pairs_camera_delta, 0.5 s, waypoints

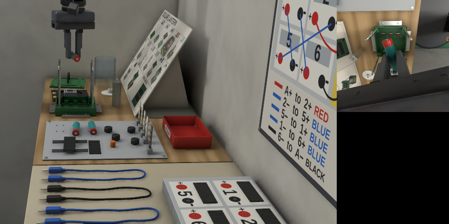R -270 -165 1420, -6 95 31, -89 9 -45, 17. Base. Camera 1283, 7 -95 -31

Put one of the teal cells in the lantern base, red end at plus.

position x=-28 y=+76 z=+45 rotation rx=-0.9 ry=+15.1 rz=+5.1 grip=-16 | base forward=+0 left=+0 turn_left=+0.0
